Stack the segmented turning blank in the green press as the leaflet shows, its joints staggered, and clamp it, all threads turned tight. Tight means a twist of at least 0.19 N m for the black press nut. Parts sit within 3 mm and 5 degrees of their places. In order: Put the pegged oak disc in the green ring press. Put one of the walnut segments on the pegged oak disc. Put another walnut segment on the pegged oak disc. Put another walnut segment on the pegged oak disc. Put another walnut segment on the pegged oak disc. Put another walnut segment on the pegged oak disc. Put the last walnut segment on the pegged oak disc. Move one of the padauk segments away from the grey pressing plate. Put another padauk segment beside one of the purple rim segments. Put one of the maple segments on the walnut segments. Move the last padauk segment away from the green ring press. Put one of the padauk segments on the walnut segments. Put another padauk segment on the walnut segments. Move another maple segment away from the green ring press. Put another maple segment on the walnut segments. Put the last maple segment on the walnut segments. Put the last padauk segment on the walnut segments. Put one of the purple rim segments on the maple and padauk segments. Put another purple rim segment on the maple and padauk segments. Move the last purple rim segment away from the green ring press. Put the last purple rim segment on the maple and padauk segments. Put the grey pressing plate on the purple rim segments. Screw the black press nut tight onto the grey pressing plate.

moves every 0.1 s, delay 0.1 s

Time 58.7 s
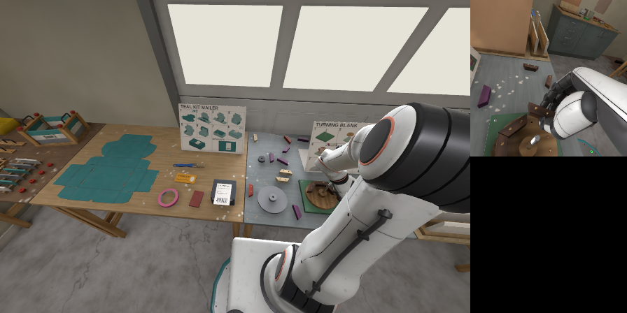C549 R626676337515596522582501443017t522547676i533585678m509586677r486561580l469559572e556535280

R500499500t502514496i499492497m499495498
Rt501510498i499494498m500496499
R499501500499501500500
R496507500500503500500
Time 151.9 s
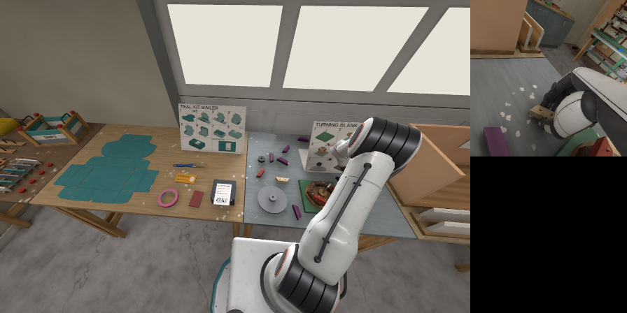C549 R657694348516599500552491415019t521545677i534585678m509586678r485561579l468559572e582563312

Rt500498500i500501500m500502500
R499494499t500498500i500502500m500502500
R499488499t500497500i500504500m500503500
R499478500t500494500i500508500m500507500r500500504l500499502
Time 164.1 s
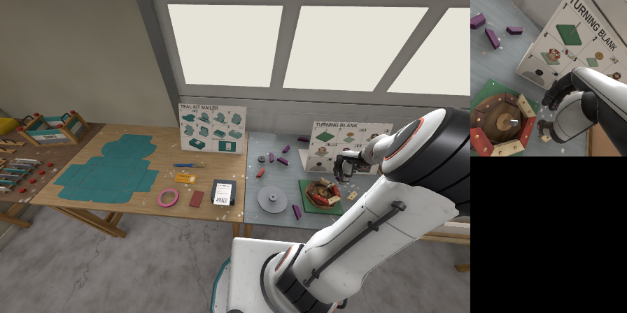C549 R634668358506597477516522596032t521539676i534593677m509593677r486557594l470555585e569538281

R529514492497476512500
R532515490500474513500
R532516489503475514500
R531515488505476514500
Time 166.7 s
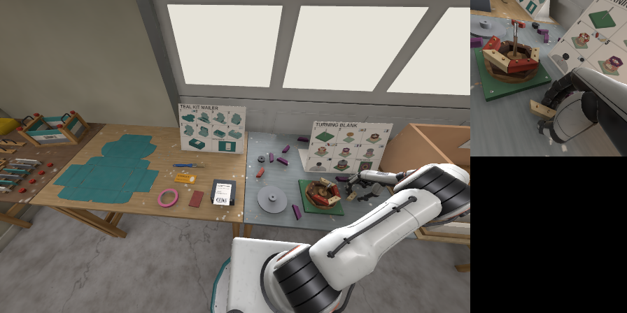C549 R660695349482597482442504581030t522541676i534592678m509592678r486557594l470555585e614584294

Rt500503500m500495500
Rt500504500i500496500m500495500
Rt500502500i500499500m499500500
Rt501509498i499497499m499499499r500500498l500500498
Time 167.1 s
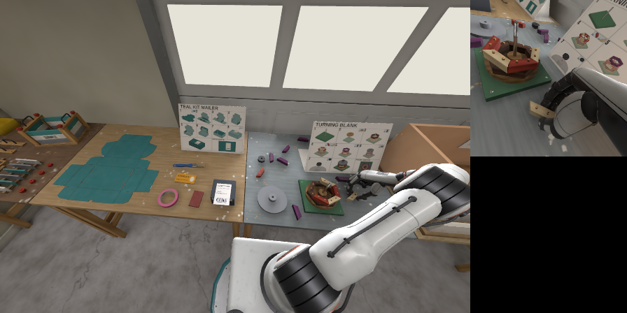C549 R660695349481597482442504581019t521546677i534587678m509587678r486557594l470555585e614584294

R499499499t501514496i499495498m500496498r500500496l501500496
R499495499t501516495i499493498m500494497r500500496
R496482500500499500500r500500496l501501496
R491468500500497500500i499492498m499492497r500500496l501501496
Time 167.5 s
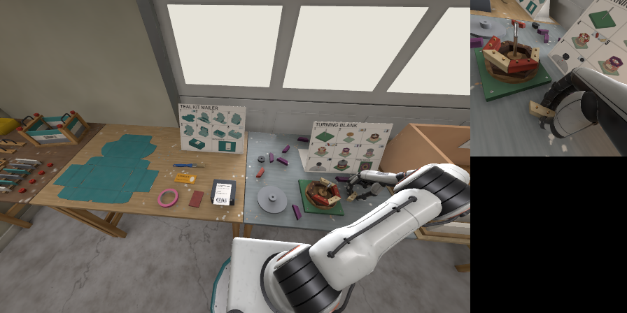C549 R660693349481597482442504581017t521549676i534587678m509588678r486557590l470556581e614582293

R482459501500493500500r500500496
R474457501500489501500r499501496l500501497
R466460502500487501500r499501496l500501497
R461463502499485501500
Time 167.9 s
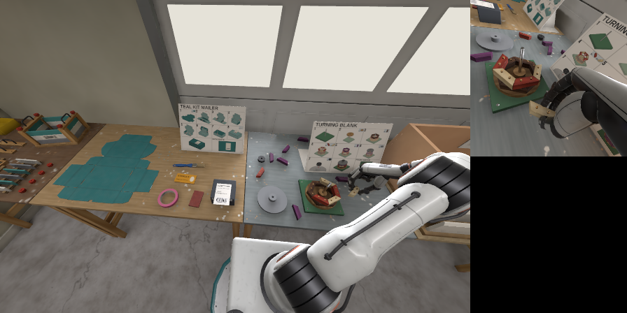C549 R652677350484597480433504574017t521549676i534587678m509587678r486557585l470557576e606569293

R457466502499484502500r500501497l500501497
R456468503499483502500
R455469503499483502500
R455469503499483502500r499502498l500501499
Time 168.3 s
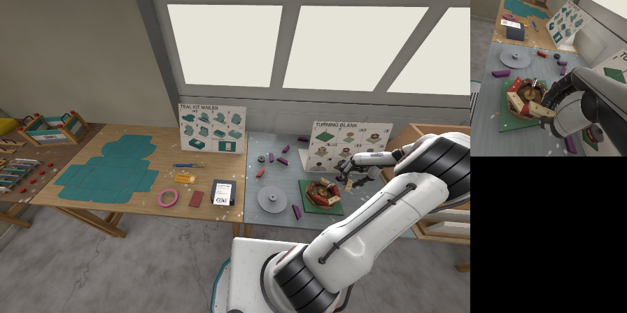C549 R635663351489597477417504556017t521549676i534587678m509587678r486558581l469558573e594558295

R454469502499482502500
R454471502499482503500
R453474503499482503500r500502499
R454483503499483502500
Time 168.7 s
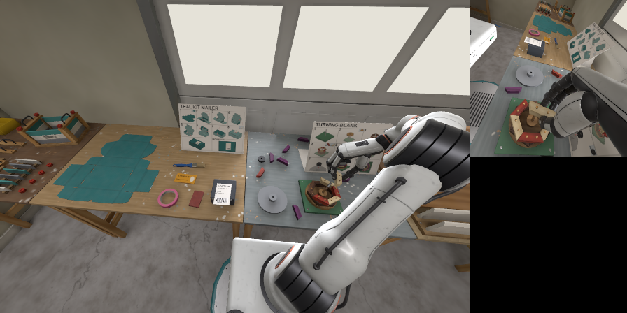C549 R616650352495597475405503532017t521549676i534587678m509587678r485560580l469559572e582550295

R456504502499484502500
R465525501499487502500
R479541501499492502500
R492545500499497502500
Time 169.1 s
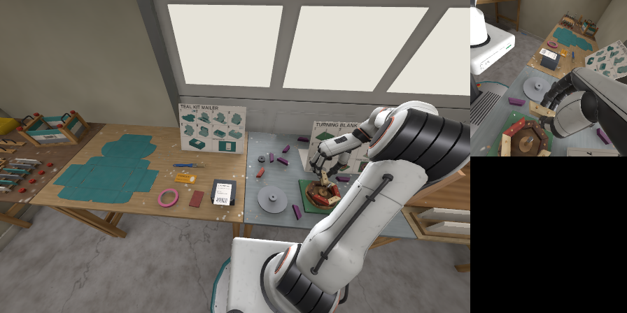C549 R600655353499597474401502510017t521549676i534587678m509587678r486561579l469559572e577549299

R498539499
R499527499
R499513499
hold
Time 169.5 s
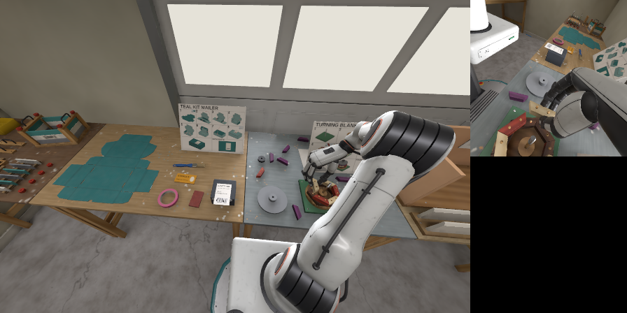C549 R599670353498596472400500509017t521549676i534587678m509587678r486561579l469559572e580554303

R500499499
hold
R501501499
R504508499501500499500
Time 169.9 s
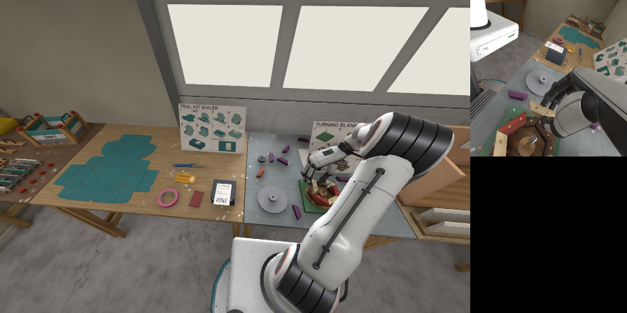C549 R599670353498596473400500509017t521549676i534587678m509587678r486561579l469559572e580554303

R506514500
R505515500
R502511499
R501507498i498491497m500493497
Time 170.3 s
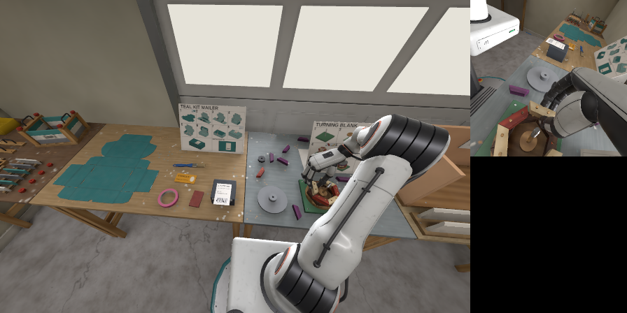C549 R601676353498596473400501509017t521549676i534587678m509587678r486561579l469559572e582557305

R501504499
R501504499
R500504499
R499505499
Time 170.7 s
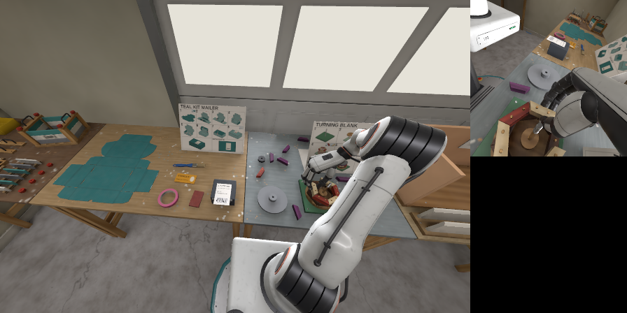C549 R602678353499596474400501509017t521549676i533587678m509587677r486561579l469559572e583558306

R499505499
R500504499
hold
hold
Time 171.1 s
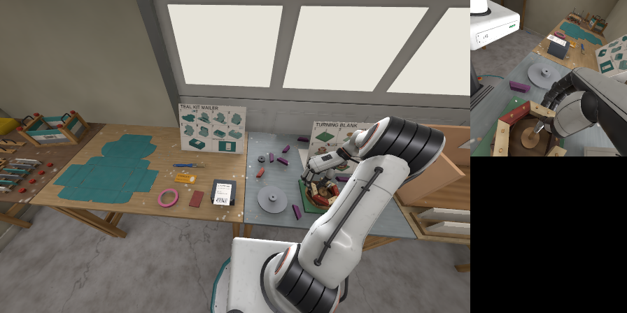C549 R602679353498596474400501509016t521548676i533586678m509587677r486561579l469559572e584558306

R498503498
hold
R499502497
R501502497
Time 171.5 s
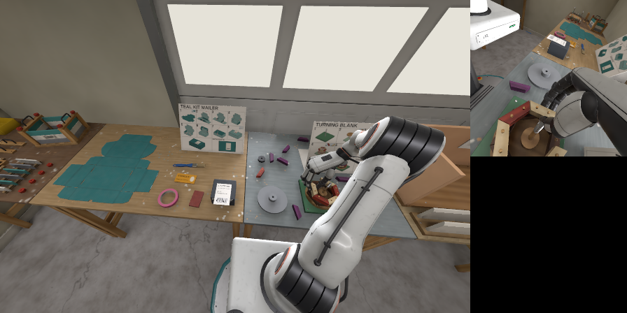C549 R602679353499597474400501509017t521548677i533586678m509586677r486561579l469559572e583558306

R502502499
R501502500
R500502501
R498502501
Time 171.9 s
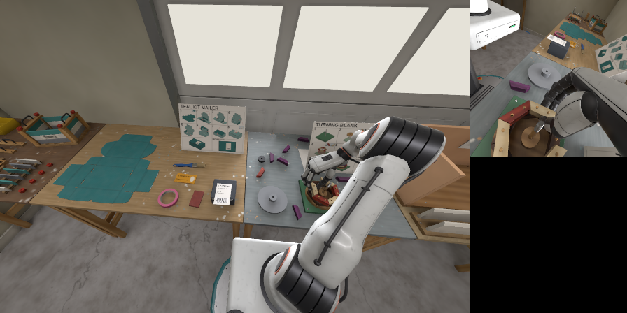C549 R602679353498596474400501509017t521548677i533586678m509586677r486561579l469559572e584558306

R498503499t500515496i499493498m500495499
R499504498
hold
hold
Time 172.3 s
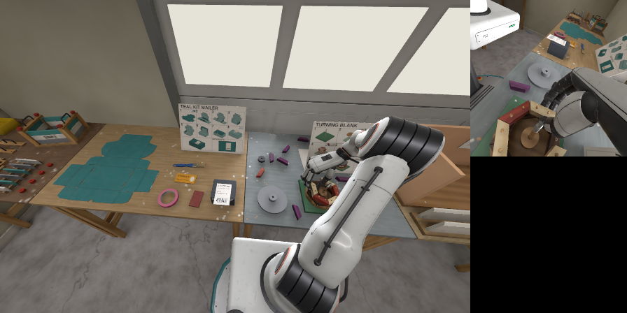C549 R602680353499597474400501509017t521548677i533586678m509587677r486561579l469559572e583558307

hold
R499501498t500507498i500496499m500497499
R499500498t501500500i500499500m500499500
R499500498t500499500i500501500m500501500
R499499498t500499500i500502500m500502500
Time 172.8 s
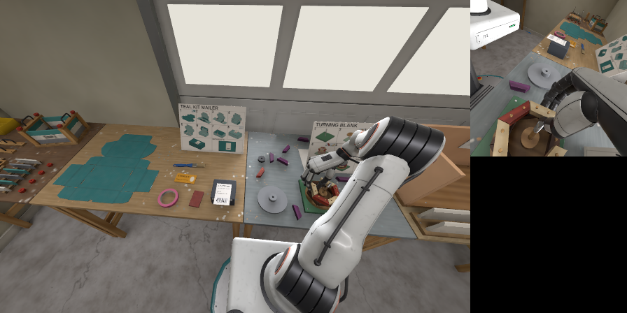C549 R602680353499597474400501509019t521546677i533587678m509587678r486561579l469559572e583558306

R498497499t500499500i500503500m500503500
R498494499t500498500i500503500m500503500
R498490499t500494500i500505500m500505500r500498505l501498504
R498485499l500498504
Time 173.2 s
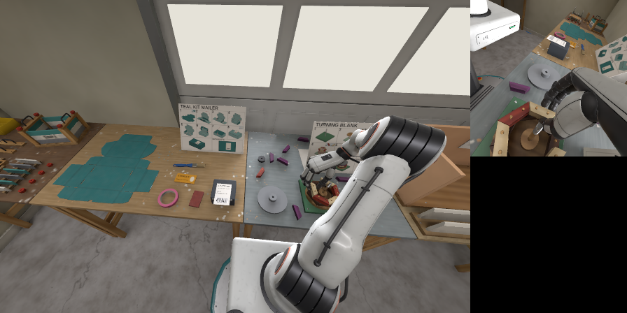C549 R601678353499597474400501509027t521543677i533591678m509591678r486560581l469559573e582557305

R495476501r500497509l501497508
R489471503502502499500r500499506l500499505
R476474509505505499500r500500505l500500504
R463482514508508499500r500500503l501500502
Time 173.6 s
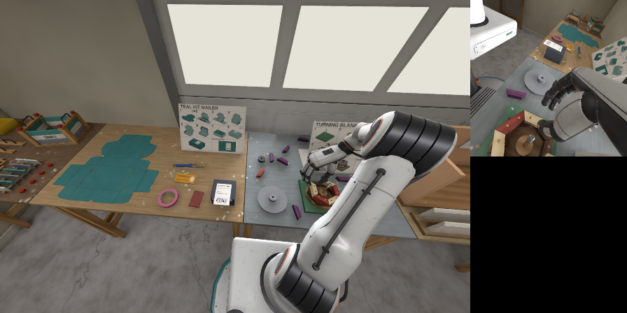C549 R596667356499597478401502513032t521540677i533593678m509594678r486558589l469556581e577550301

R457496517509509498500r500500503l501500502
R454505518510510498500r500500503l501500502
R453511519510510498500r500499502l500500502
R454512519511510498500
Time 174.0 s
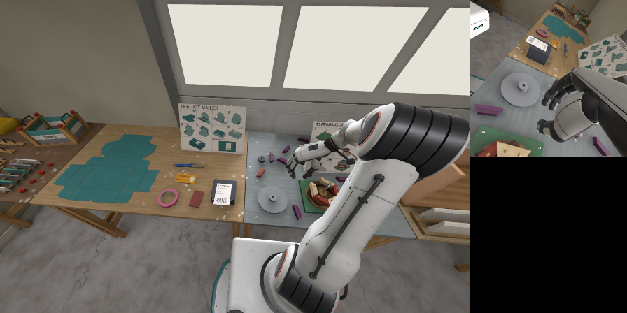C549 R577668365501599490404503527032t521540677i533593678m509594678r486558593l470556583e567543295

R455512518511510497500l501499501
R455513517511510497500
R454514518511509497500
R454514519511509496500
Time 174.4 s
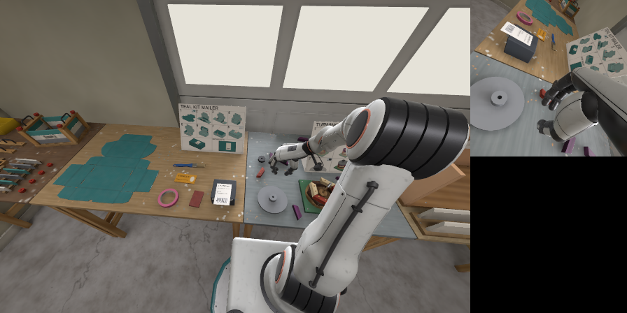C549 R558674374506600503409504541032t521540677i533593678m509594678r486557594l470555584e558539292

R454514519511510496500
R457515517510509496500
R466515513508507497500
R477513508506505498500
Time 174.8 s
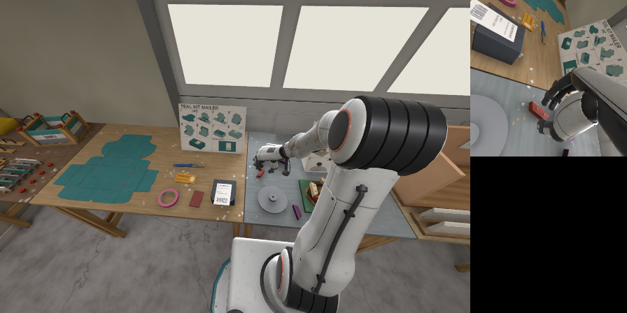C549 R540681382514598513416505553032t521540677i533593678m509594678r486557594l470555584e550538292

R489507503
hold
hold
R501500499
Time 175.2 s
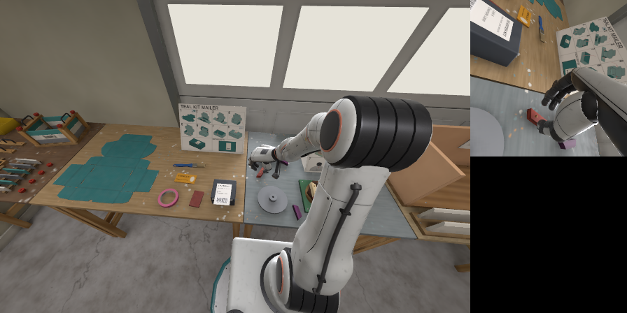C549 R538683383515598515417504555032t521540677i533593678m509594678r486557594l470555584e549538293

R501502500501500500500
R505511502501500500500
R509520504501500501500
R508523503
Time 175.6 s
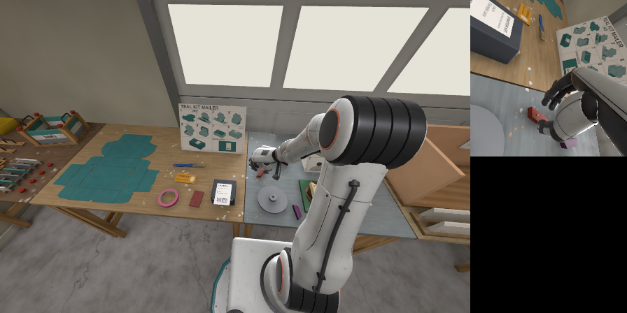C549 R539688384514598516417503555032t521540677i533593678m509594678r486557594l470555584e550541297

R504520501
R500514499
R500509499
R500504499
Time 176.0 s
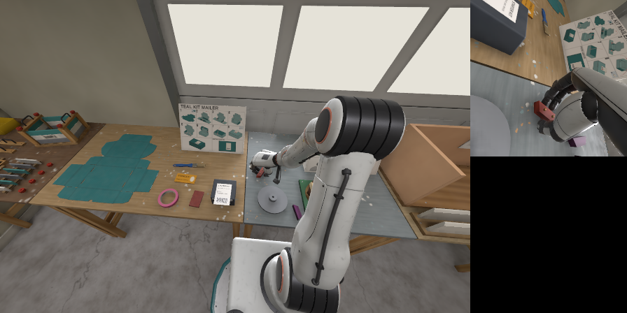C549 R540695384514598516417503555032t521540677i533593678m509594678r486557594l470555584e552544303

hold
hold
Rt500506499i500496500m500495500
R501501499i500491500m500490500
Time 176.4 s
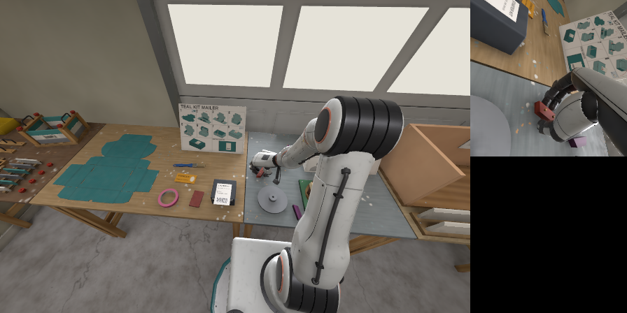C549 R540695384513598517417502555030t521541677i533592678m509593678r486557594l470555584e552544303

Rt500505500m500495500
Rt500503500i500496500m500495500
Rt500501500i500500499m499499500
Rt501506498i500498499m499496499r500500498l500501498
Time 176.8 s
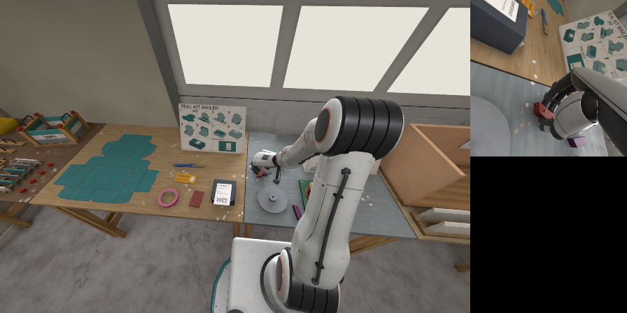C549 R540695385513598517417502555020t521545677i533587678m509586678r486557594l470555584e552544303

Rt501511496i499494498m499495497r500500496l501500496
Rt501513496i499493498m500494497r500500496l501501496
R504494497500501499500i499492498m500493497r500500496l501501496
R511483495500503499500r500500496l501501496
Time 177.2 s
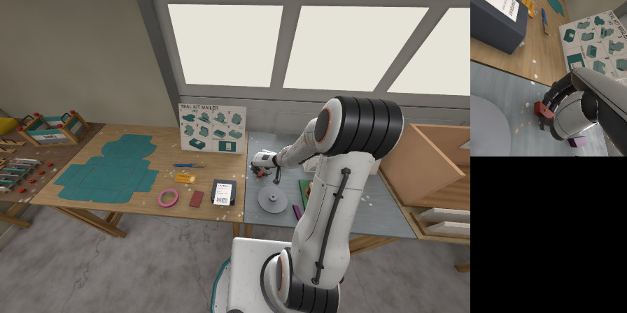C549 R541694384514598516417503556017t522547676i533586677m509585677r486557589l470556580e552544302

R522474492500505500500r500501496l500501497
R534474488500508501500t500510497i499495498m500495498r500501496l500500497
R541479485500510501500t501512497i499494499m500494498r500501496l500501497
R544482484500510500500r499501496l500501497
